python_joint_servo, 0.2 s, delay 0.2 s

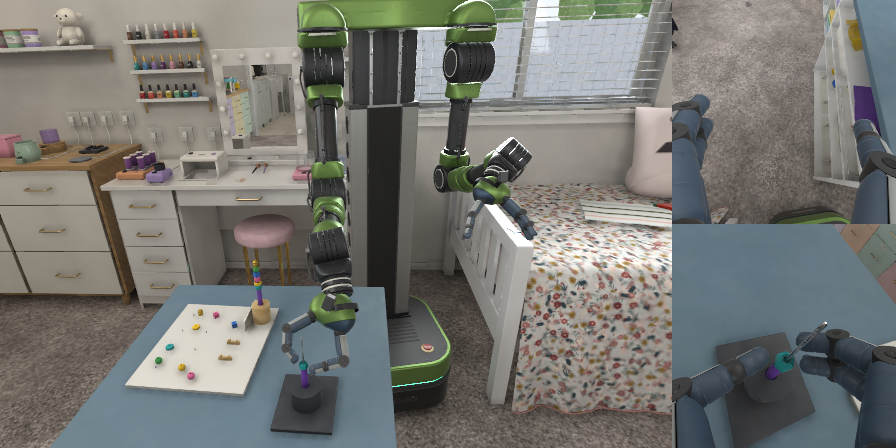R joints 6 23 76 10 -52 83, 765 -356 817, 57 -59 -57, -48 -80 36, 23, tips 0 -21 129, 12 18 130, -12 20 131. L joints 4 -12 134 51 -85 70, 509 141 919, 75 -13 -64, -18 -98 0, 126, tips 0 75 145, 12 -74 147, -12 -74 147. Torso joints 546. Camera 1308 -350 1333, -91 11 -40, 13 99 -3
right.servo_j([0.112, 0.404, 1.318, 0.183, -0.901, 1.449])
right.gripper.move(0.023)
right.move_thumb(0.000, -0.021, 0.129)
right.move_index(0.012, 0.018, 0.130)
right.move_middle(-0.012, 0.020, 0.131)
left.servo_j([0.076, -0.202, 2.335, 0.882, -1.487, 1.216])
left.gripper.move(0.126)
left.move_thumb(0.000, 0.075, 0.145)
left.move_index(0.012, -0.074, 0.147)
left.move_middle(-0.012, -0.074, 0.147)
torso.move(0.546)

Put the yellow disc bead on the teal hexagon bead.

right.servo_j([0.104, 0.344, 1.426, 0.170, -0.947, 1.469])
right.gripper.move(0.024)
right.move_thumb(0.000, -0.022, 0.129)
right.move_index(0.012, 0.020, 0.130)
right.move_middle(-0.012, 0.019, 0.130)
left.servo_j([0.076, -0.202, 2.336, 0.882, -1.487, 1.216])
